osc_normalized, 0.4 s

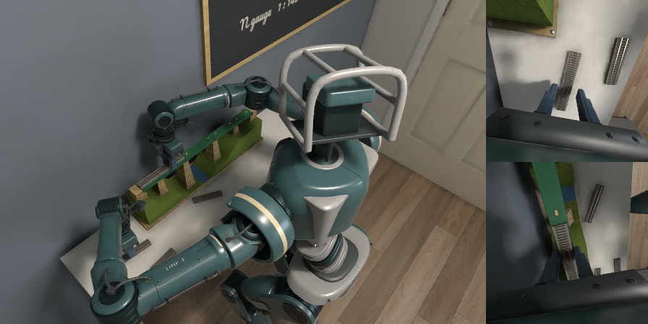R 462 146 162, 0 0 -100, -100 0 0, 28. L 378 397 42, -1 0 -100, -99 11 1, 37. Base. Camera -199 566 1034, 42 -51 -75, -74 -67 3

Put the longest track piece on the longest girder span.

[0.001, -0.003, 0.026, 0.000, 0.000, 0.000, 0.33, -0.001, 0.000, -0.152, -0.006, -0.007, 0.000, 1.00, 0.000, 0.000, 0.000]
